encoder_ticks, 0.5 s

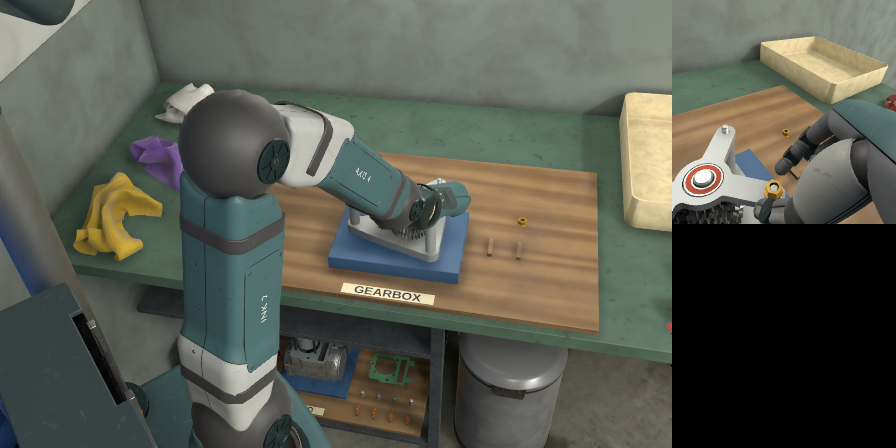R joints -20 5 135 -9 48, 508 201 143, 16 53 -83, 96 -28 0, 15, tips 15 26 124, 15 68 125, 6 43 68. Torso joints 540. Base. Camera -69 -478 930, 37 64 -67, 83 -55 -7
1820,2110,3586,1945,2590,15,15,26,124,15,68,125,6,43,68,540,0,0,2048

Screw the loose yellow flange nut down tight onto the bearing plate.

1813,2118,3521,2070,2436,14,15,27,124,15,68,125,6,43,73,540,0,0,2048
